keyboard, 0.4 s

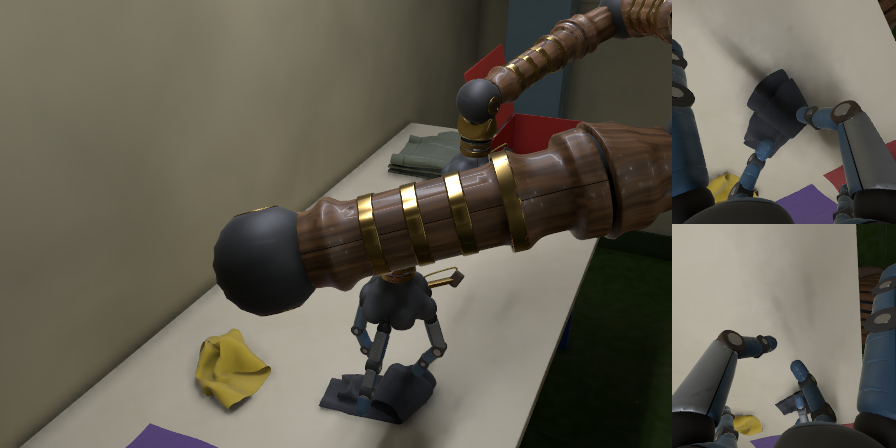R 248 691 1222, 0 100 -1, -3 -1 -100, 35, tips 0 -27 179, 143 0 160, 0 27 179, -143 0 161. L 76 778 935, 0 100 0, 90 0 -44, 55, tips 0 37 179, 146 0 157, 0 -37 179, -146 0 157. Base. Camera 870, -2 47 88, 100 4 0

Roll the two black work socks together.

L> d12 f30 s6 i1 j3 z9 thumb 0 4 0 middle 0 -4 0
